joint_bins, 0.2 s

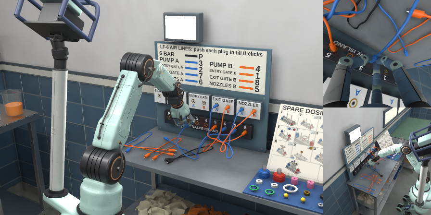R joints -18 24 92 -10 24 -79, 607 188 979, 49 13 -86, -24 97 1, 4, tips 0 -20 144, 3 3 146, -6 2 148. Torso joints 230. Base. Camera -728 -995 1677, 67 67 -32, 70 -71 -3

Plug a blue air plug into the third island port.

129 142 109 121 130 138 77 128 129 128 128 128 127 128 128 127 128 128 128 128
